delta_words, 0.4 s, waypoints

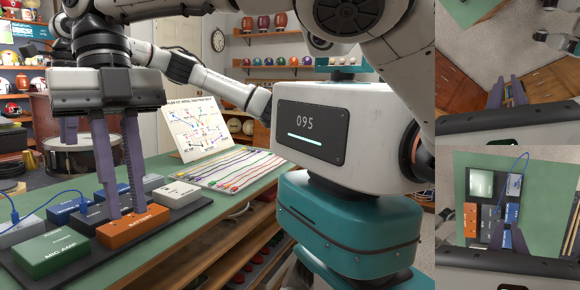R -360 155 694, -5 100 -7, -78 0 63, 18. L -109 156 327, 18 94 -28, 85 0 53, 19. Base. Camera 380, 0 23 97, 100 -1 0

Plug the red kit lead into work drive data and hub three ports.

R right 1 away 1 tipaway 0 L away 2 tipaway 0 B438502447
